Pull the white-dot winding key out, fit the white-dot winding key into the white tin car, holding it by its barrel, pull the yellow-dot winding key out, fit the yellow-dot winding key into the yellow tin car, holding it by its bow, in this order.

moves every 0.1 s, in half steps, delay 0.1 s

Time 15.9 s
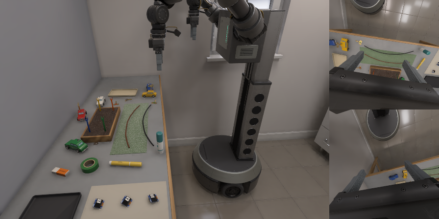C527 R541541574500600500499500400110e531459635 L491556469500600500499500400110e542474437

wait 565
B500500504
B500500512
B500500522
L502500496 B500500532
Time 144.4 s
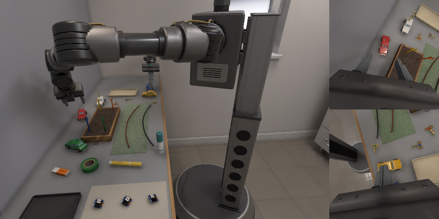C527 R471604539498587450400500504000e519531611 L387594453481582554595500533064e442515375

hold
R500502500
R500506500
R501508498
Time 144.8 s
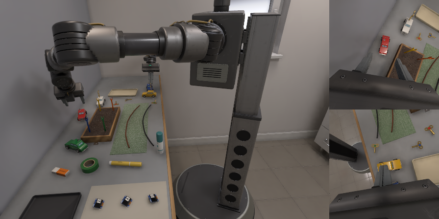C527 R471604539498587450400500504000e519531611 L387594453481582554595500533064e442515375

R500508500
R500508500
R502508501
R502510501
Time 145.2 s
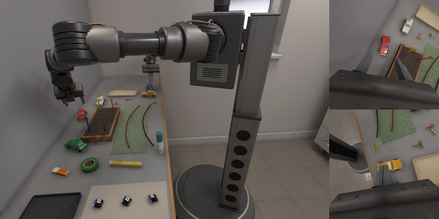C527 R471606539498587450400500503000e519532611 L387594453481582554595500533064e442515375

R502512501
R500512500
R500510500
hold
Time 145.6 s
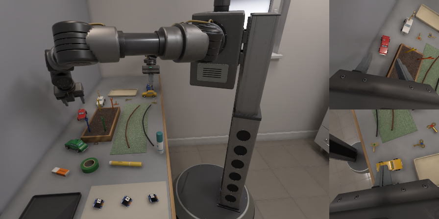C527 R471607539498586450400500504000e519533611 L387594453481582554595500533064e442515375

hold
R500502500
R500498500
R500496500 L500500500
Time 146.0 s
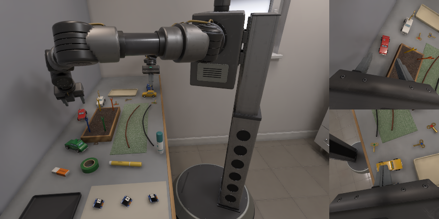C527 R471607539498586450400500504000e520533611 L387594453481582554595500533064e442515375

R500494500
hold
hold
R500498500
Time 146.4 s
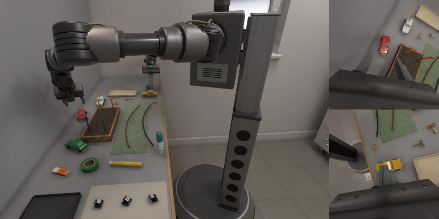C527 R471606539498587450400500504000e519533611 L387594453481582554595500533064e443515375

hold
hold
hold
hold
